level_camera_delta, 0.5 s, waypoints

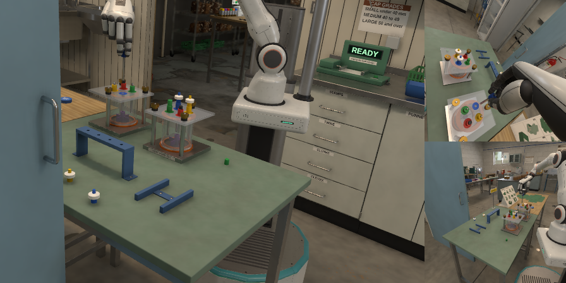R -291 304 1562, 0 100 -1, 14 -1 -99, 8, tips 21 52 177, 34 81 178, 8 80 177, -14 61 79, -31 59 72. Base. Camera 611, 4 37 93, 99 -11 0

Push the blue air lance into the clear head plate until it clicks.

R500512499500500498492t503515495i497489496m500495498r500500500l501500500 B500500500
